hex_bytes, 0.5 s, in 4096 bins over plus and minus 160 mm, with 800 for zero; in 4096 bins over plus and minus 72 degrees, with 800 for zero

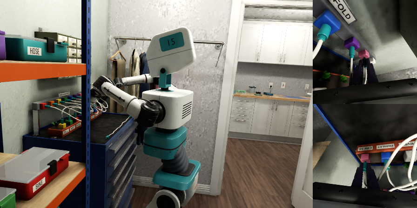R -427 329 1644, -62 70 35, -49 1 -87, 11. L -516 264 1578, -62 26 74, 5 -93 37, 11. Base. Camera 427, 1 18 98, 100 -6 0

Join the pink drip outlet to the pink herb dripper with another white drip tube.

8A37DC81B80080D7FBFF08C28047EF7FD81D7FDFFF7FD7FF7FF
